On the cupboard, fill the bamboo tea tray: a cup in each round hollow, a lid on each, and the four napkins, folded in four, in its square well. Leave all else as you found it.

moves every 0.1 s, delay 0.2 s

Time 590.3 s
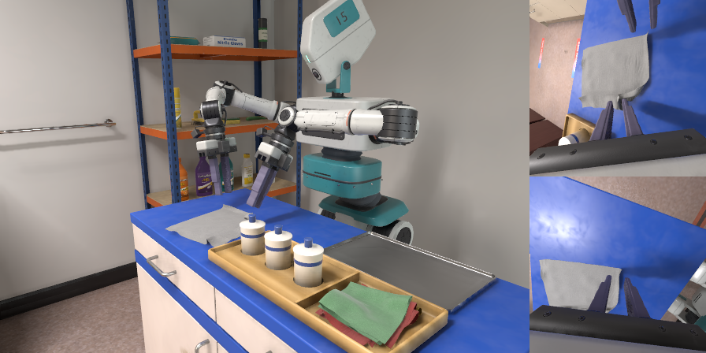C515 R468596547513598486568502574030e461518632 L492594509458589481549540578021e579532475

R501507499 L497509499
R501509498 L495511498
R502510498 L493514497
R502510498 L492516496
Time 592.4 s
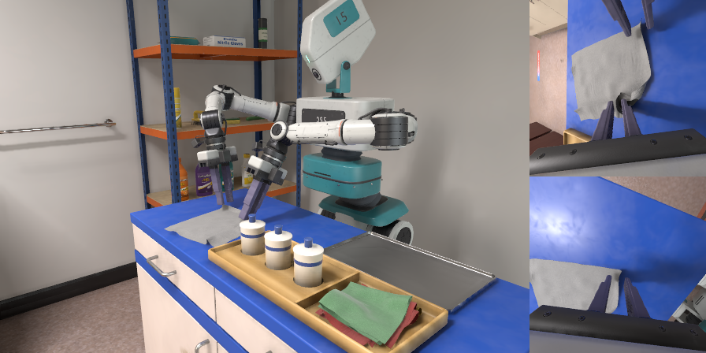C515 R470603546514598487567500574030e461522629 L487603508458589482558542570018e575537476

hold
hold
hold
hold
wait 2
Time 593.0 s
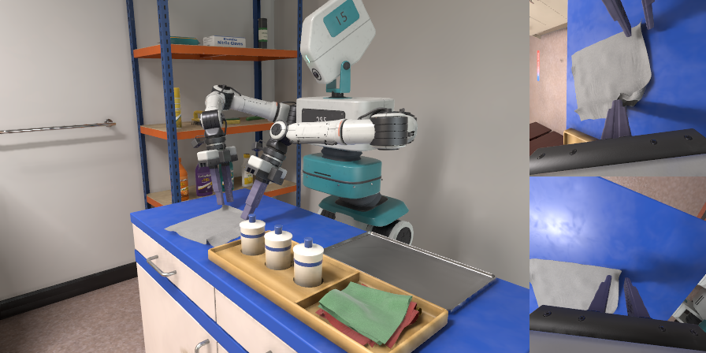C515 R470603546514598487567500574030e461522629 L487603508458589482558542570000e575537476

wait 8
R500501500501499499500 L506489503499500500510
L511478506499500501520
R501501500 L512474506
R500501500e501497499 L512476504501500500522
R500502500 L510477502506500503500
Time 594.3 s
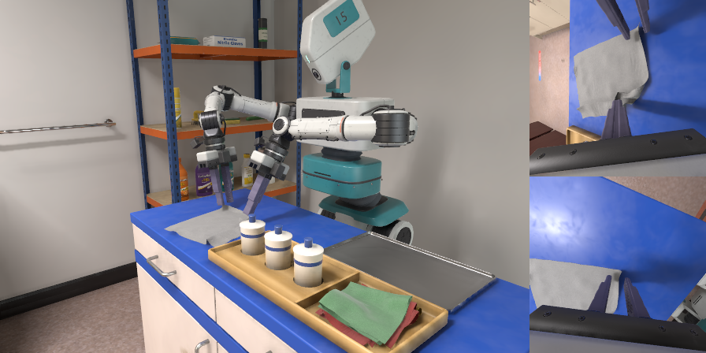C515 R470603546515598488566499575030e461522628 L489598510457588481558543570000e576534476

R500501500 L509479500511501506500
L510479499513501507500
R500502500 L510479498514501507504
L510480497514501508500
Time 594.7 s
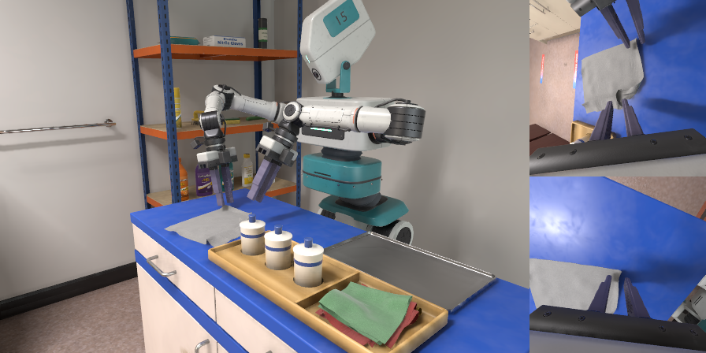C515 R470603546515598488566499575030e461522628 L494588511453587489556540573022e585532473

L511480496514501508500e539504496
R500501500 L511480496513501507500e538505497
R500501500 L511481495513501507503
R500502500 L511482494514501508500
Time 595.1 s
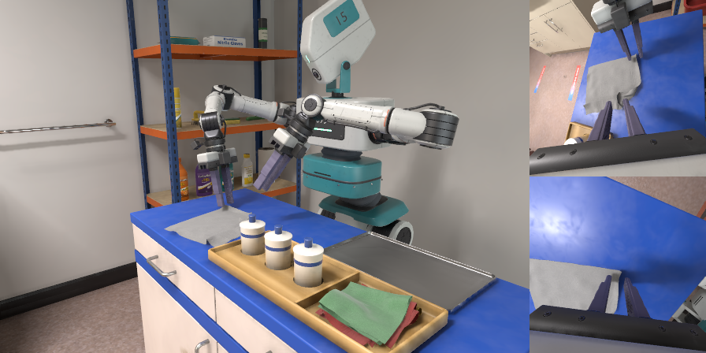C515 R470604546515598488566499575030e461522628 L498579509443582507553530579026e602535469

L512482492514501508500
R500501500 L512482491513501507500
R500501499 L512483491513501507504
R500502499 L512484490514501508500
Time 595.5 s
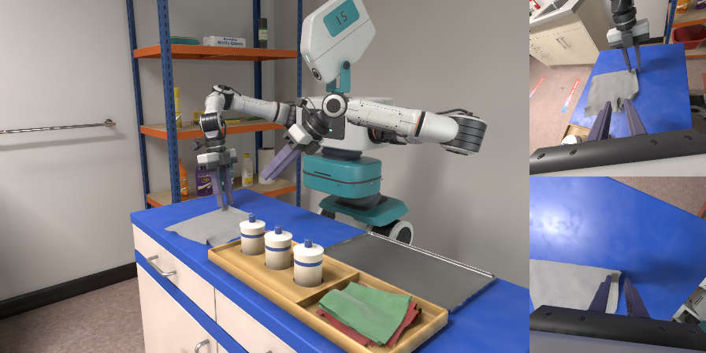C515 R470605546515598488566499575030e461522628 L504571507434571524551519584029e618539470

L512485489514501508500
R499501500 L512485487514501507500
R499501500 L512486487512500507500
R500501500 L507492492507500505500
